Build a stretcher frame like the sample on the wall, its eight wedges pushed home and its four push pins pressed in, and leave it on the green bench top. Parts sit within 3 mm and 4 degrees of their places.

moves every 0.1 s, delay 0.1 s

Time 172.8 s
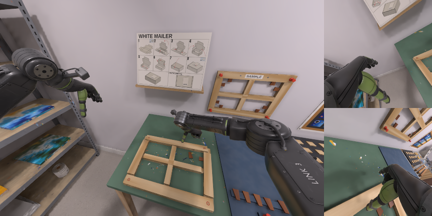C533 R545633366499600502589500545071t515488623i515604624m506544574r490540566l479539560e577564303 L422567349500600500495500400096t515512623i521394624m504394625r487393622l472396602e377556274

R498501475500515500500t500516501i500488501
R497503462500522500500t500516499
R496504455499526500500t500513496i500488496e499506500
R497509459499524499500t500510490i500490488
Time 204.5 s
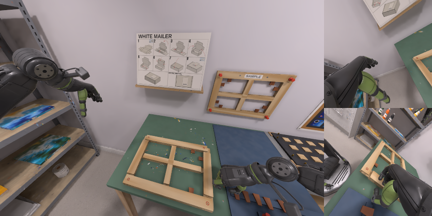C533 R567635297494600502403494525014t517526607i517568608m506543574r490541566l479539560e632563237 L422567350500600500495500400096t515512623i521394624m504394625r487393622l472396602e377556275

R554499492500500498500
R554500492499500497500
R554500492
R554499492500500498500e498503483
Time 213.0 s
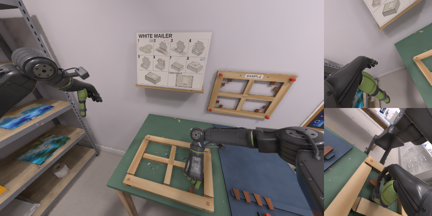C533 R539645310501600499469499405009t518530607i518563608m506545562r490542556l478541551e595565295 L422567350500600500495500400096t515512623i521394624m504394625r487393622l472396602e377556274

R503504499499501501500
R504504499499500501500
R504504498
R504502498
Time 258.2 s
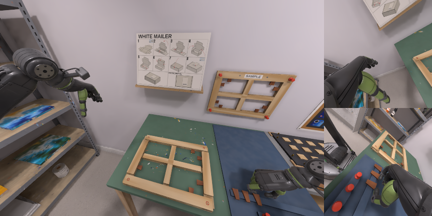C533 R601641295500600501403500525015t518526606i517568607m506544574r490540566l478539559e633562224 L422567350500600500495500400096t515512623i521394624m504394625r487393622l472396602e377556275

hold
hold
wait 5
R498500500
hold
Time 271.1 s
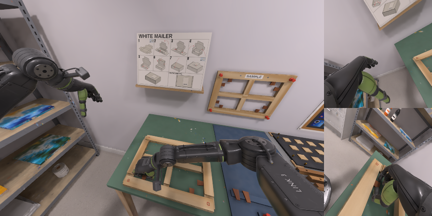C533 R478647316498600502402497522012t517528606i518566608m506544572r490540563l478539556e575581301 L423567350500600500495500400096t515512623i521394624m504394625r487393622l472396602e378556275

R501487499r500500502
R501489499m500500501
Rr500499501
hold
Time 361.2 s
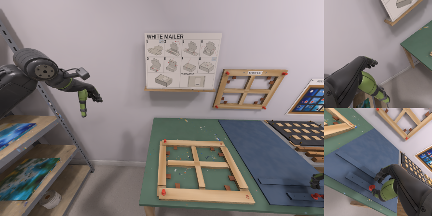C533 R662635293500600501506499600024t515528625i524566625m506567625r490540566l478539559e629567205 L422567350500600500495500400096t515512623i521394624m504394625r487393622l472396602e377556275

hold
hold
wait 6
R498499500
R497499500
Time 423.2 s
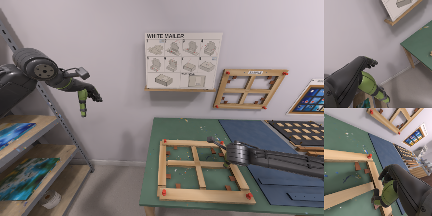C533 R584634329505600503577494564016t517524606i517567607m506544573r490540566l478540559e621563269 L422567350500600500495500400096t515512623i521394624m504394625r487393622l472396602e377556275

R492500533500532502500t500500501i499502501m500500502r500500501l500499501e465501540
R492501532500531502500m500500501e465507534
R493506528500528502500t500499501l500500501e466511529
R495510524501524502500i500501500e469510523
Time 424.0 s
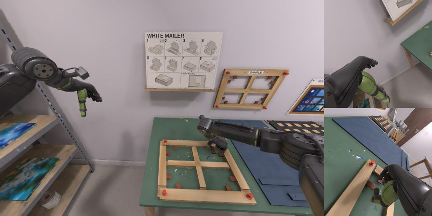C533 R579641350500600501600500498014t517526607i517568608m506543574r490540566l479539560e598569293 L422567349500600500495500400096t515512623i521394624m504394625r487393622l472396602e377556274

R500499499500500500500
hold
hold
hold
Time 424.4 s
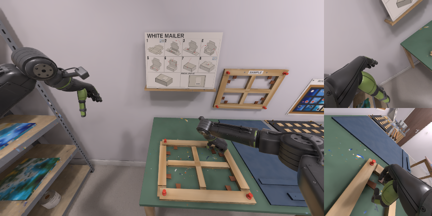C533 R578642350500600501600500498014t517526607i517568608m506543574r490540566l479539560e597569293 L422567349500600500495500400096t515512623i521394624m504394625r487393622l472396602e377556274

hold
hold
R501499499
R502499499
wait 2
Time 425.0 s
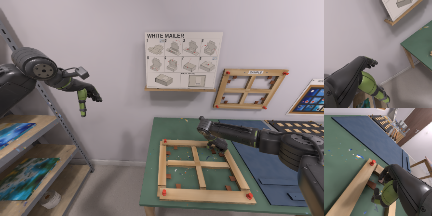C533 R579642350500600501600500498014t517526607i517568608m506543574r490540566l479539560e597569293 L422567349500600500495500400096t515512623i521394624m504394625r487393622l472396602e377556274

hold
R500505499500500499500
R500511499500500497500
R501513499500500497500
R501512498500499498500
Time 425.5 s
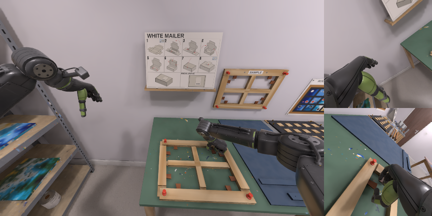C533 R579644350502600501600498498014t517526607i517568608m506543574r490540566l479539560e596571294 L422567349500600500495500400096t515512623i521394624m504394625r487393622l472396602e377556274

R501509498
R501506499501500499500
hold
R500500499
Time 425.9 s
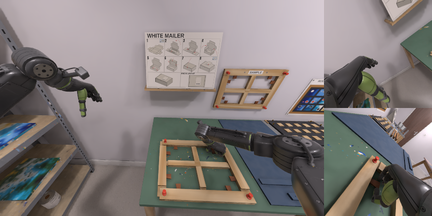C533 R579649350504600501600496499014t517526607i517568608m506543574r490540566l479539560e595573294 L422567349500600500495500400096t515512623i521394624m504394625r487393622l472396602e377556274

hold
hold
Rt500505500i500495500
hold
hold
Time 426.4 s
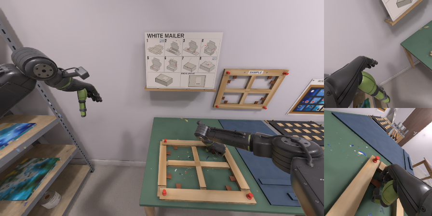C533 R579649350505600502600495499011t517528607i517566608m506543574r490540566l479539560e595573294 L422567349500600500495500400096t515512623i521394624m504394625r487393622l472396602e377556274

Ri501495500
Rt500498499i500499499
Rt501501498i501496498m500500498r500500498l500500498
Rt501505497i501494497m500500497r500500497
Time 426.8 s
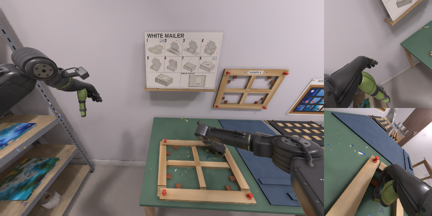C533 R579649350505600502600495499009t517529606i518563608m506543574r490540566l479539560e595573294 L422567349500600500495500400096t515512623i521394624m504394625r487393622l472396602e377556274

Rt501506497i501494497m500500497l501500497
Rt500508497i501492496m500500497r500500497
Ri502491496m500500497r500500497l501500497
Rm500500497
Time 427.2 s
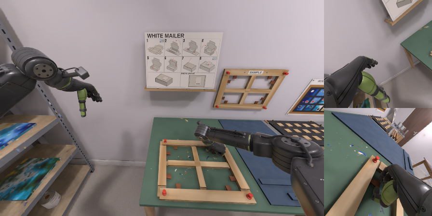C533 R579649350505600502600495499008t518530606i518563608m506543570r490540562l479539557e595573294 L422567349500600500495500400096t515512623i521394624m504394625r487393622l472396602e377556274

Rm500500497r500500497l500500498
Ri501491496m500500497l500500498
Rm500500497r499500497l500500498
hold
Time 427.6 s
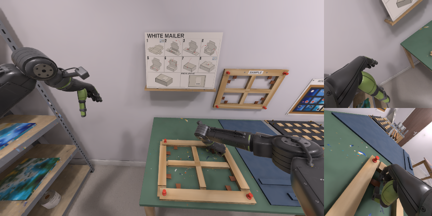C533 R579649350505600502600496499008t518530607i519563608m506543566r491540559l479539554e595573294 L422567349500600500495500400096t515512623i521394624m504394625r487393622l472396602e377556274

R501498499m500501498r500501498l500501498
R501490499
R501480499
R500473499m500501499r499501499l500501499
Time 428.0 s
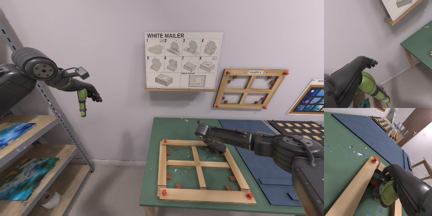C533 R579646350505600502600496499009t518530607i518563608m506544564r491541557l479540552e595573294 L422567349500600500495500400096t515512623i521394624m504394625r487393622l472396602e377556274

R500472498e504484499
R500480495501502502500
R500490492501504503500r500502499l500501500
R500504493501503502500
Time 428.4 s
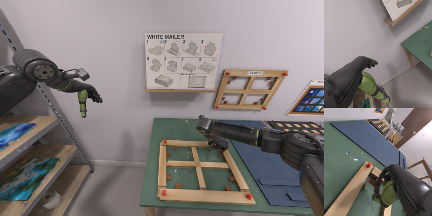C533 R579638349503600503600497497009t518530607i518563608m506545563r490542556l478541551e598568293 L422568349500600500495500400096t515512623i521394624m504394625r487393622l472396602e377556274

R501513496
R501517498
R500515499
R500509499
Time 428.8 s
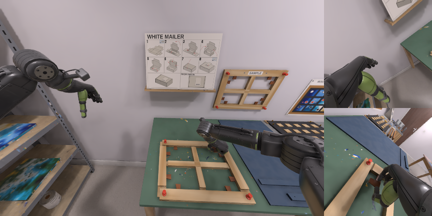C533 R579643348502600503600498495009t518530607i518563608m506545563r490543556l478542551e598570292 L422568349500600500495500400096t515512623i521394624m504394625r487393622l472396602e377556274

hold
hold
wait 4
R501502500
R500506501501499500500
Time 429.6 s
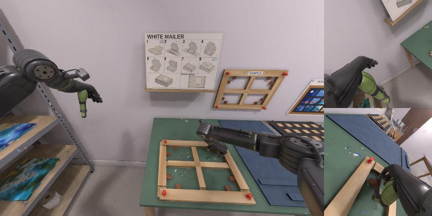C533 R579645348502600503600498495009t518530607i518563608m506545563r490543556l478542551e598572292 L422568349500600500495500400096t515512623i521394624m504394625r487393622l472396602e377556274

R500507502
R501506503501500500500
R501503503
R500500502
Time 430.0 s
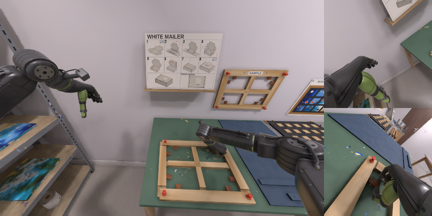C533 R579648349502600504600498496009t518530607i518563608m506545563r490543556l478542551e597573293 L422568349500600500495500400096t515512623i521394624m504394625r487393622l472396602e377556274

R500499502
hold
R501500501
R501500501
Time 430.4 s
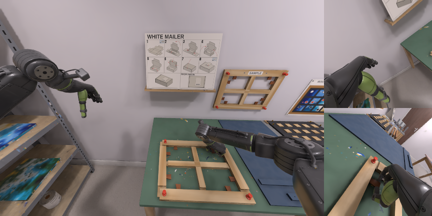C533 R579648350502600504600498496009t518530607i518563608m506545563r490543556l478542551e596574293 L422568349500600500495500400096t515512623i521394624m504394625r487393622l472396602e377556274

R501500501
R500499501
R500499501
R500499501
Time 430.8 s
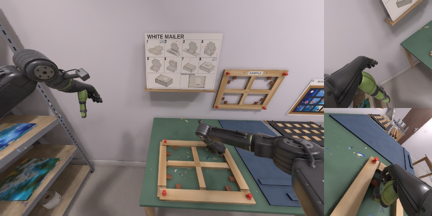C533 R579649351502600505600498496009t518530607i518563608m506545563r490543556l478542551e595574293 L422568349500600500495500400096t515512623i521394624m504394625r487393622l472396602e377556274

hold
R501499500
hold
R501499499
hold
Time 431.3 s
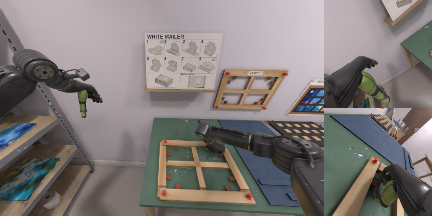C533 R579648352502600505600498496009t518530607i518563608m506545563r490543556l478542551e595574294 L422568349500600500495500400096t515512623i521394624m504394625r487393622l472396602e377556274

hold
R501499501501499500500
R501499503
R501499503500499501500
R501499503
R501499503
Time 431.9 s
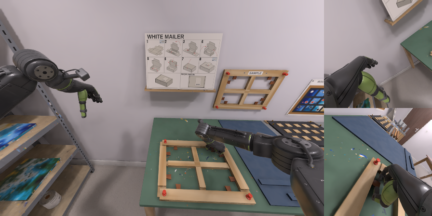C533 R579648353501600505600499497009t518530607i518563608m506545563r490543556l478542551e595574294 L422568349500600500495500400096t515512623i521394624m504394625r487393622l472396602e377556274

R500499503
hold
R501499500
hold
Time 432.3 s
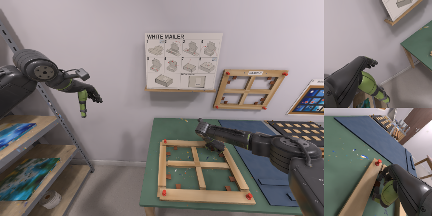C533 R579648355501600505600499497009t518530607i518563608m506545563r490543556l478542551e594574294 L422568349500600500495500400096t515512623i521394624m504394625r487393622l472396602e377556274

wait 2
Rt500504498i501496498
Rt499500500i500499500
Rt500498500i500502500
Rt500497500
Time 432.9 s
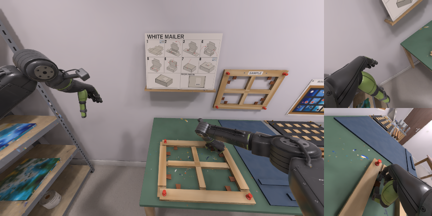C533 R579648355501600505600499497009t518530607i518563608m506545563r490543556l478542551e594574294 L422568349500600500495500400096t515512623i521394624m504394625r487393622l472396602e377556274

Rt500498500i499503500m500500501
Rm500499505r500499502l500500503
Rt500501500m500498507r500498506l501498505
Rm500499508r500498504l501497506
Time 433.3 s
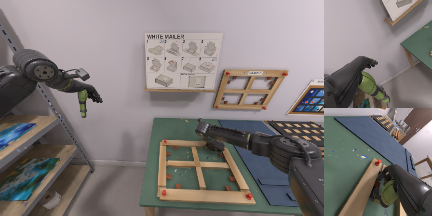C533 R579648355501600505600499497013t517527607i518565608m506545565r490543556l478542552e594574294 L422568349500600500495500400096t515512623i521394624m504394625r487393622l472396602e377556274

R500496499r500498506l500499503
R500491499m500500504r500499505l500500502e500493502
R501487499l500500502
R501486499
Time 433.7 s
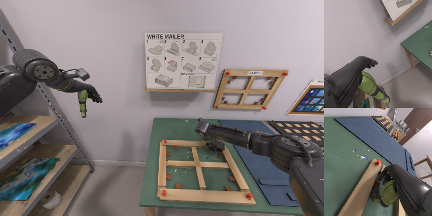C533 R579646355501600505600499497011t517528607i517566608m506544573r490540563l478540557e594572294 L422567349500600500495500400096t515512623i521394624m504394625r487393622l472396602e377556274

R501489499r500500501
Rl501500501
hold
hold
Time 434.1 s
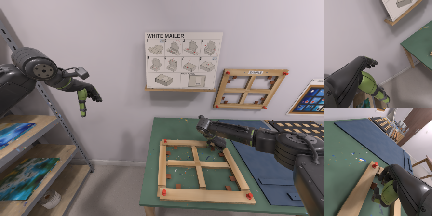C533 R579642355501600505600499497011t517528607i517566608m506543574r490540566l479540559e595570294 L422567349500600500495500400096t515512623i521394624m504394625r487393622l472396602e377556274

R500489499
R500480499
R501477500
R501481499
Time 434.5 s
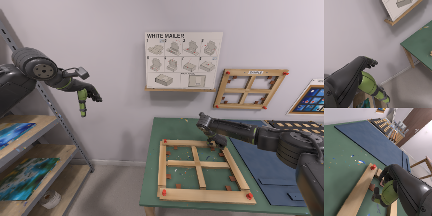C533 R579637355501600505600499497011t517528607i517566608m506543574r490540566l479540559e596568294 L422567349500600500495500400096t515512623i521394624m504394625r487393622l472396602e377556274

R501488499
hold
hold
hold
R500499499t512505502i500505503m500500505r500500501
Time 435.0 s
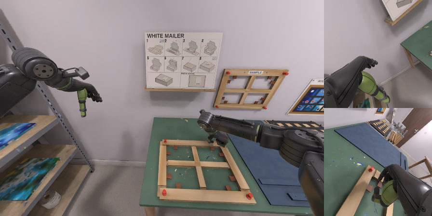C533 R579633355501600505600499497011t517528607i517566608m506543574r490540566l479540559e597566293 L422567349500600500495500400096t515512623i521394624m504394625r487393622l472396602e377556274

Rt535523499i497535509m498511532r499500517l500499506
Rt546541489i503560501m497554551r496527548l497506529
Rt536554475i508563489m498598530r492578547l488539544
Rt508555467i508543481m500598495r493598516l479576524
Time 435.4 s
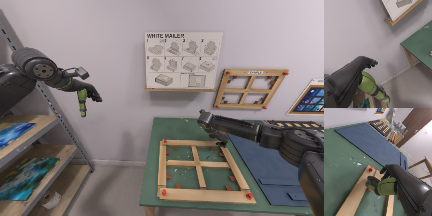C533 R579633355501600505600499497021t559556604i517612616m503571621r488549602l481541578e597566294 L422567349500600500495500400096t515512623i521394624m504394625r487393622l472396602e377556274

Rt490540473i508519486r496578484l483571501
Rt488521486i504504496m501512492r500526487l492537489
Rt493504499i499489510m500495504r501504497l497511492
Rt498486510i491460526m499453520r501474515l499496502
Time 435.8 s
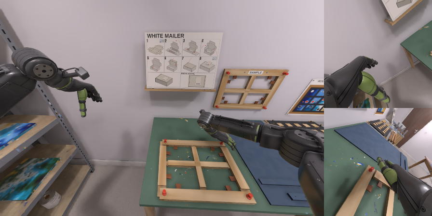C533 R579633355501600505600499497026t558603573i526641600m504648608r483638604l458613594e597566294 L422567349500600500495500400096t515512623i521394624m504394625r487393622l472396602e377556274

Rt491471514i490430526m500412500r504432510l507463511
Rt479459509i495423514m502408464r506409476l517429492
Rt468457497i500444500m503443454r506432450l518434467
Rt476468494i502471495r503471455l520467457
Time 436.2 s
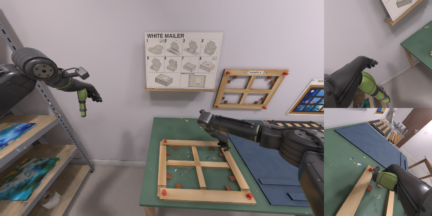C533 R579633355501600505600499497000t542571587i516565628m505550597r488553602l462554597e597566294 L422567349500600500495500400096t515512623i521394624m504394625r487393622l472396602e377556274

Rt486482496i501491498r501495480l507495475
Rt494495497i501496499m500499494r500499493l500499491
R501499498500499500500t498498499i500497499m500500495r500500496l500500497
R502500491500496500500t498498499i500499500m500500496
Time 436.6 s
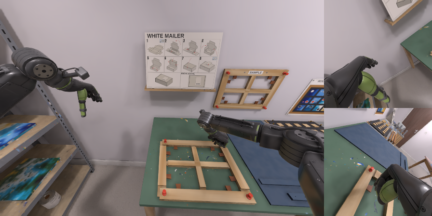C533 R579633355501600505600499497000t523546581i518549625m506543577r490540568l477539561e597566294 L422567349500600500495500400096t515512623i521394624m504394625r487393622l472396602e377556274

R504501483499493500500m500500498l500500499
R505505478498491500500e517496488
R505510477497490501500
R503513485498494501500
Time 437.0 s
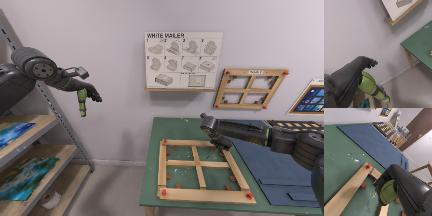C533 R580634347501600503600499508000t521544580i518547624m506544574r490540566l478539560e602564290 L422566349500600500495500400096t515512623i521394624m504394625r487393622l472396602e377555274

R501513495499498500500
R500509499
hold
hold
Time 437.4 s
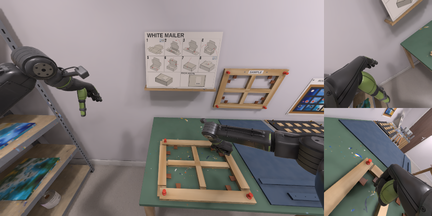C533 R581639345500600501599500512000t521544581i518547624m506543574r490540566l477539560e604566288 L422566350500600500495500400096t515512623i521394624m504394625r487393622l472396602e377555274

hold
hold
hold
hold
R498488498500498500500
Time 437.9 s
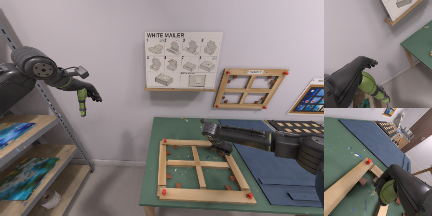C533 R581639345500600501599500512000t521544581i518547624m506543574r490540566l477539560e604566288 L422566349500600500495500400096t515512623i521394624m504394625r487393622l472396602e377555275

R492479496500495500500
R476483488501485500500
R461493481500475500500e499494501
R453499477500471500500e495496504
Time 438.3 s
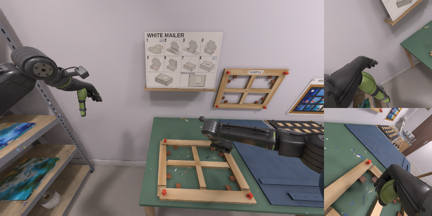C533 R576633343500600502597499523000t521544581i518547624m506544574r490540566l477539560e605564287 L422566349500600500495500400096t515512623i521394624m504394625r487393622l472396602e377555274

R450499477500470500500e493498506
R450500476499469500500e491497508
R451499476499469500500e489498509
R451499476500469501500e486498510
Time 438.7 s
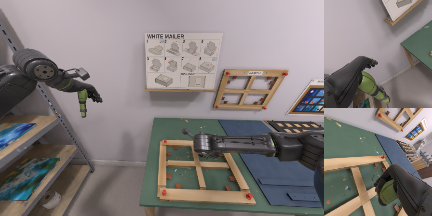C533 R554634333500600501577499563000t521544581i518547624m506543574r490540566l477539560e602563290 L422567350500600500495500400096t515512623i521394624m504394625r487393622l472396602e377556274

R451499476500469501500
R451499476500469500500
R451500476500469500500
R455502478500472500500e479501512
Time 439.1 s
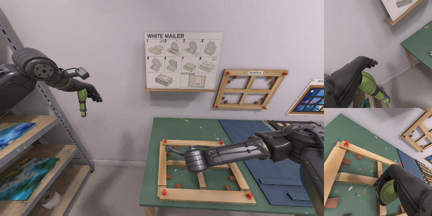C533 R532634324501600501540499592000t521544581i518547624m506543574r490540566l477539560e595562295 L422567350500600500495500400096t515512623i521394624m504394625r487393622l472396602e377556274

R462506481500476501500e479501510
R477512488500485501500
R493516494
R500511498500499501500
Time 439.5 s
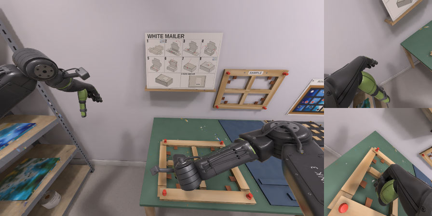C533 R516638316501600501506498600000t521544581i518547624m506543574r490540566l477539560e586564300 L422567350500600500495500400096t515512623i521394624m504394625r487393622l472396602e377556274

hold
hold
R501499500
hold
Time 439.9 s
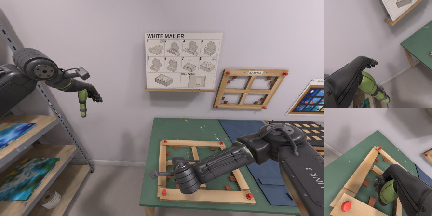C533 R516641316500600501505499600000t521544581i518547624m506543574r490540566l477539560e586566300 L422567350500600500495500400096t515512623i521394624m504394625r487393622l472396602e377556274

hold
hold
R501488501
R501479505
